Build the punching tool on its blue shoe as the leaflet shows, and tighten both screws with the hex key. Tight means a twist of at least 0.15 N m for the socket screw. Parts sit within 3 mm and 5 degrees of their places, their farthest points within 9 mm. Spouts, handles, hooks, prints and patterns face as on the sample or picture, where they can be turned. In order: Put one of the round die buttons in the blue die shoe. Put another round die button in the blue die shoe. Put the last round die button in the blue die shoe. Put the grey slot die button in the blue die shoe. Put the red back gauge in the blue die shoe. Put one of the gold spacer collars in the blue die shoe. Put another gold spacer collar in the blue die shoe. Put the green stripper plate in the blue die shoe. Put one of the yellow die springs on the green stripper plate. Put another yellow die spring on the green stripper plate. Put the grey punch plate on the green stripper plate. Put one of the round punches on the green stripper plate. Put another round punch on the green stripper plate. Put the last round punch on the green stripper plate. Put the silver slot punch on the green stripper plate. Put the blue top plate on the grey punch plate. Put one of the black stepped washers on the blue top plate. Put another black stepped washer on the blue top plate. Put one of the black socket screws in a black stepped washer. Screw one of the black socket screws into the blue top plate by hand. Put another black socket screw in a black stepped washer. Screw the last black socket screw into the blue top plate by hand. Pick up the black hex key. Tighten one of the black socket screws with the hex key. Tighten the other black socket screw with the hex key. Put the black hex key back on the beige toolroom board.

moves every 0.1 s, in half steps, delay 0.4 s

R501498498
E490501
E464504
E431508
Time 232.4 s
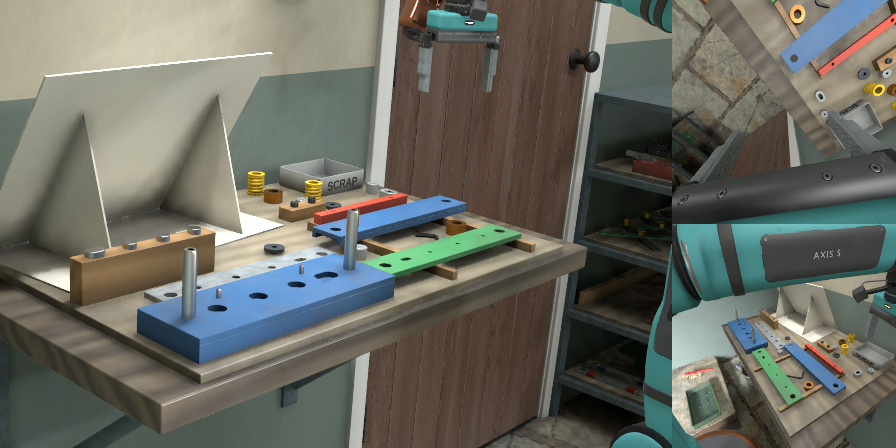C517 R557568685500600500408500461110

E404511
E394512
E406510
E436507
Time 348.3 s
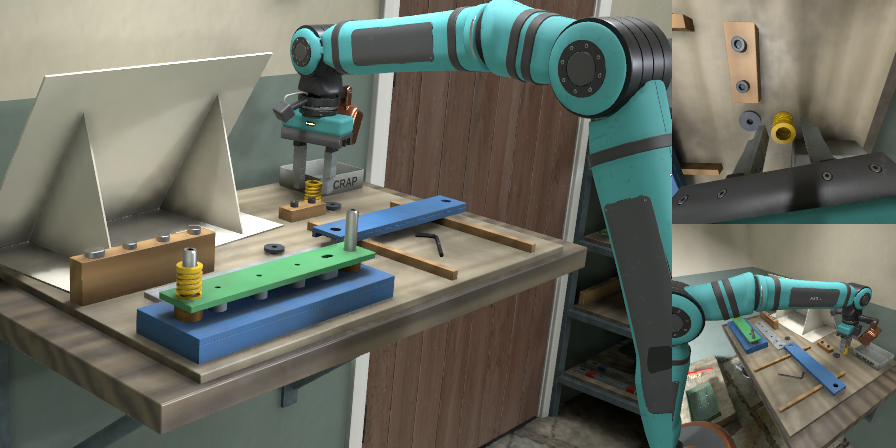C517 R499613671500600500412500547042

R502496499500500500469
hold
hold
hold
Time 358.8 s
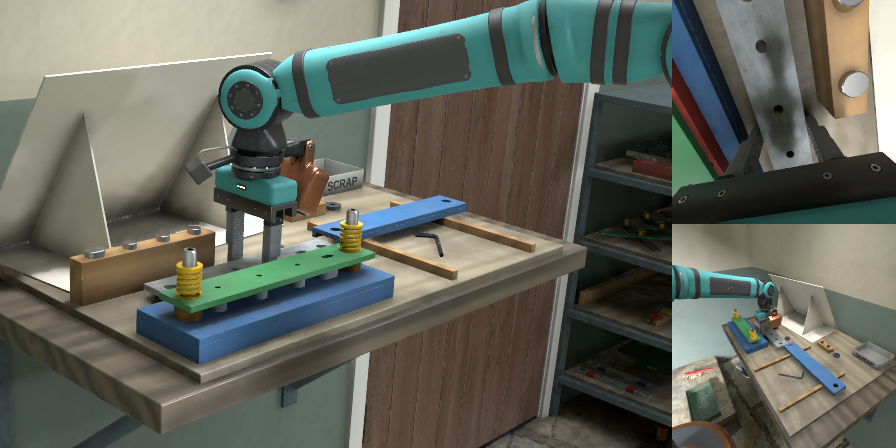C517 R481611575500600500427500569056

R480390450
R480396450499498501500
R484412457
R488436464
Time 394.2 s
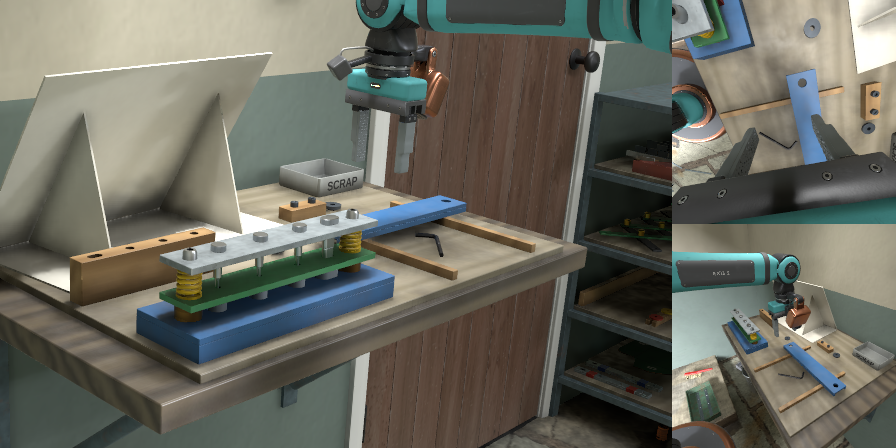C517 R524586617499600499426500568070

R514504533
hold
hold
hold
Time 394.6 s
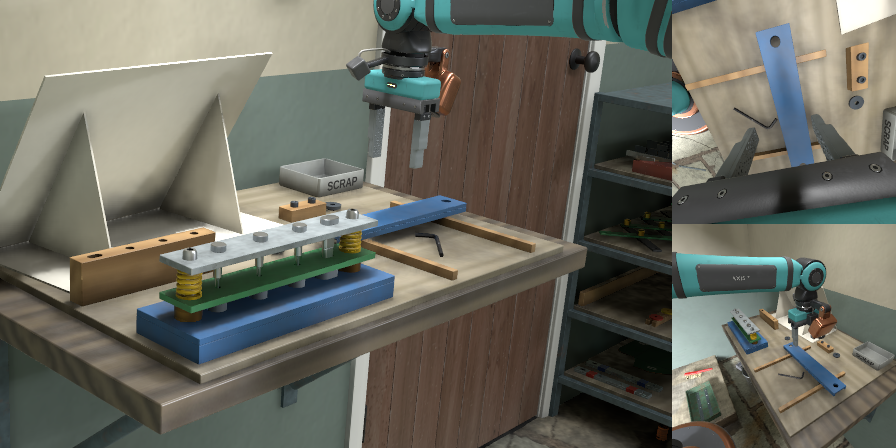C517 R531588635500600499427500568070

hold
hold
hold
hold
hold
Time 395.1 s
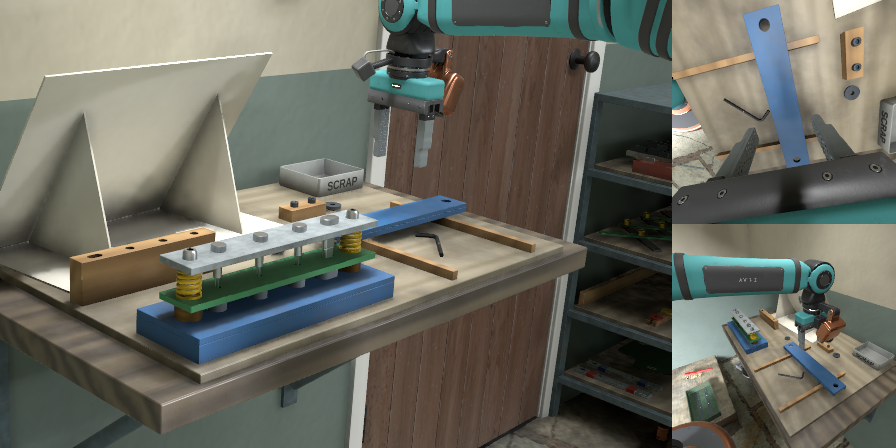C517 R532589638500600500427500568070

R501514499
R501534499
R501568499
R503588500
R504592499
R503578497
R503556497
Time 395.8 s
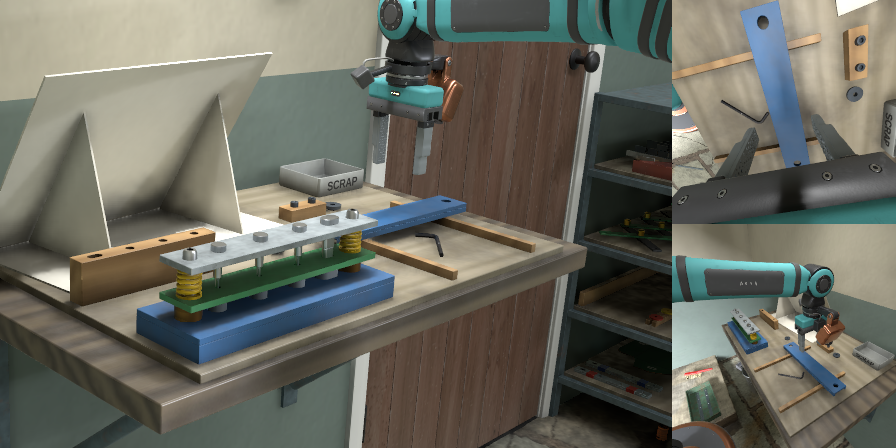C517 R532595638500600500427500568070

R501536499
R501518499
R501506499
hold
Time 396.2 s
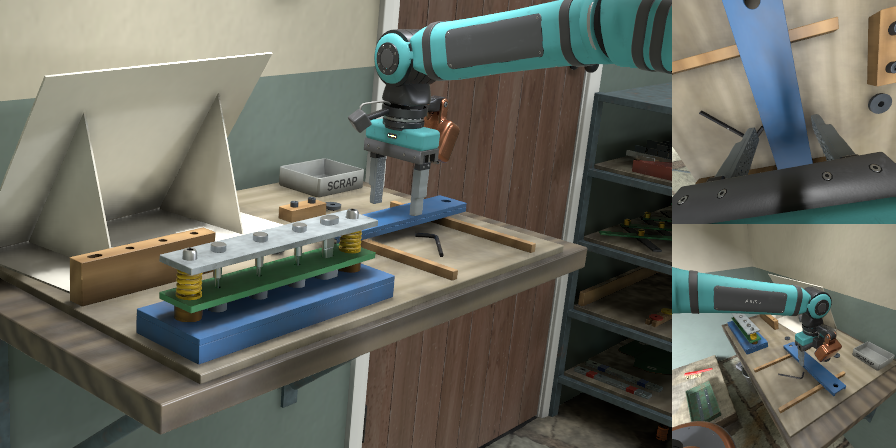C517 R532611638500600499427500568070

R501498499500500500460
R501498499500500500460
R501498499500500500460
R501498499500500500490
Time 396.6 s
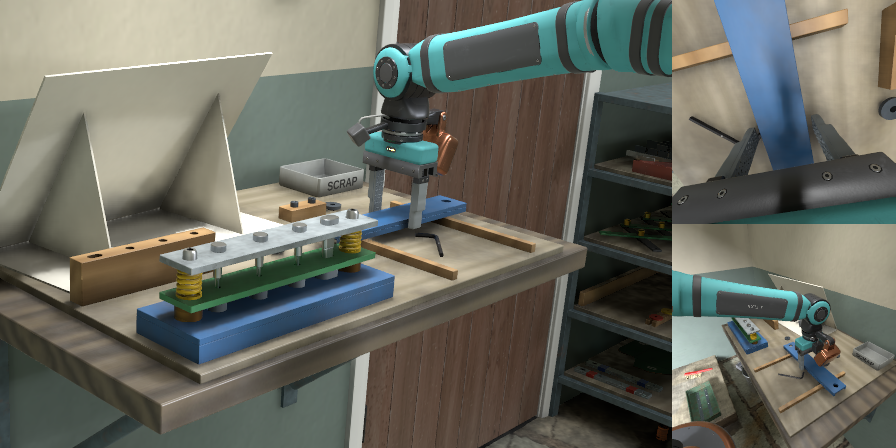C517 R532613638500600500427500568070

R501498499501500501490
R501498499500500500490
hold
hold
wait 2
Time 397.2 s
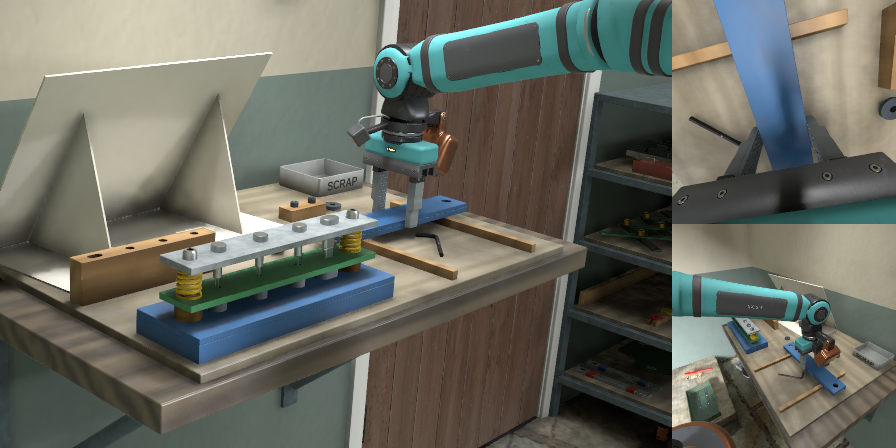C517 R532613638500600499427500568056

R501482499
R497466494
R481444471
R462430445
R445428420
R437440409501500501500
R433452404
R431458403
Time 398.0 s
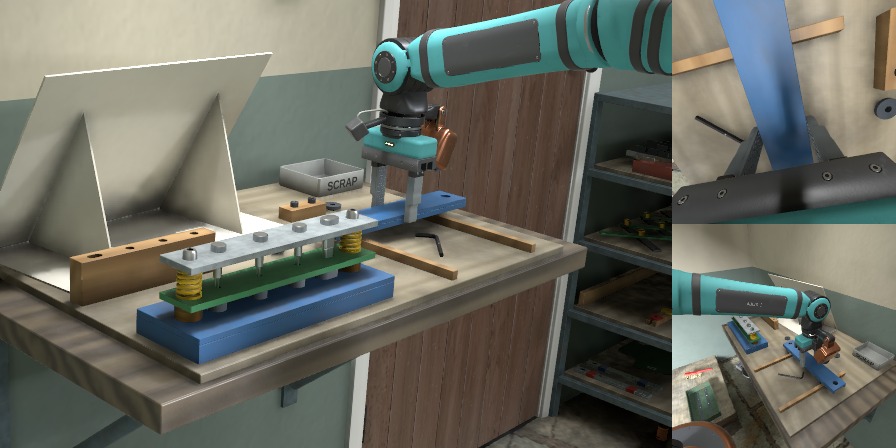C517 R530608635500600499427501568056

R430460402
R429460402
R430460402
R431460403
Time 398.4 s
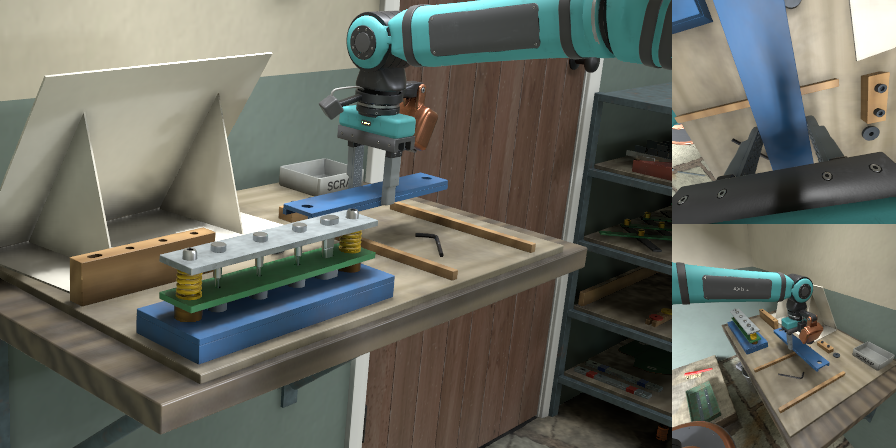C517 R518599619500600501427500568056

R431460403
R431460403
R430458402
R431458400
